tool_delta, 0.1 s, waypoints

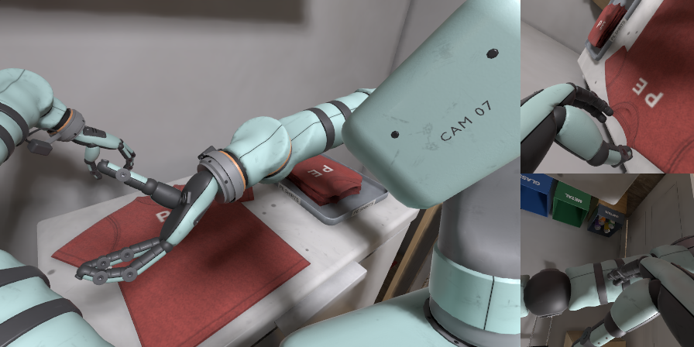R -151 176 197, -88 -33 -35, -2 76 -65, 81, tips 13 -10 103, 18 89 104, 3 90 105. L -314 307 495, -9 99 11, -80 0 -60, 44, tips 13 -11 104, 18 -68 106, 4 -68 105. Base. Camera 447, 2 51 86, 100 -5 0

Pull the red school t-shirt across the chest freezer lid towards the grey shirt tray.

R541475513526543543500t500500500i500500500m500500500 L500500500500500500501t500500500i500500500m500499500 B500500501
